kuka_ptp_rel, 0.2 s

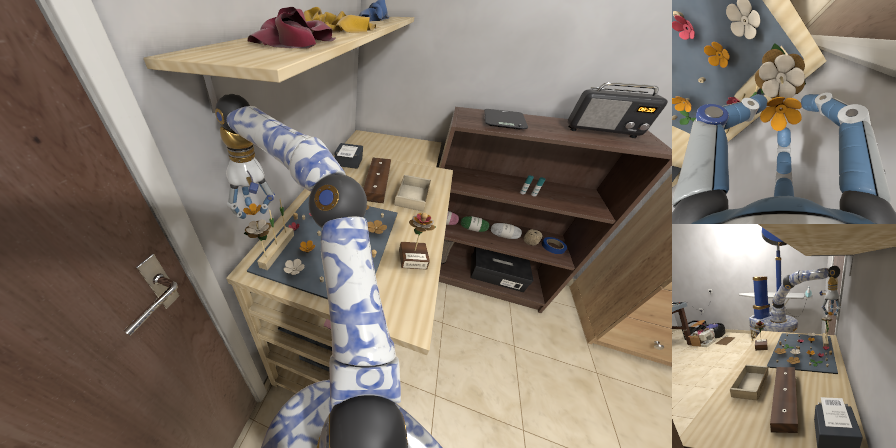R joints -143 -49 -114 53 -42 96 -38, 614 -93 1058, 3 5 -100, 66 75 5, 45, tips 0 -30 147, 27 15 147, -27 16 147. Torso joints 470. Base. Camera 6 98 1504, 60 -48 -65, -62 -78 0

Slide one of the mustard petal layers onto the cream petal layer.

PTP_REL {A1 4.71, A2 1.82, A3 2.30, A4 6.20, A5 2.07, A6 -3.88, A7 1.12}
GRIP(43.1)
